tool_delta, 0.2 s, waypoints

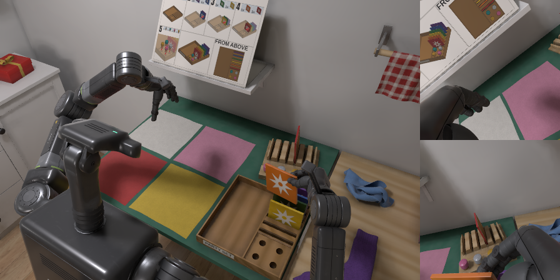R 218 713 621, -51 63 59, 75 -1 66, 2, tips 15 36 124, 24 53 126, 6 54 125, -10 43 56, -22 42 51. L -167 643 875, 0 100 0, -51 0 -86, 96, tips 15 12 123, 21 -106 124, 4 -106 125, -13 -107 122, -28 -104 102. Base. Camera 956, -2 67 74, 100 3 0

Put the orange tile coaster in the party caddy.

R472473473519502484498t502515495i498491497m499495497r500500500l500500500 L500500500 B500500500
